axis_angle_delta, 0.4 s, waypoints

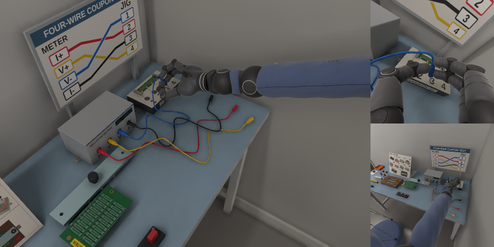R 923 -540 100, 88 28 -39, 44 -80 41, 5, tips 0 -15 158, 15 11 159, -15 13 160. Base. Camera 230 -89 759, 53 -43 -73, -63 -78 0

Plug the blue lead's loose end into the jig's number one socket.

position: 0.4 4.6 0.6; rotation: 0.85 -0.51 -0.15 24.7; gripper: 0.0; thumb: 0.0 0.4 -0.2; index: 0.0 -0.3 -0.2; middle: 0.0 -0.5 -0.2
base: 0.0 0.0 0.0
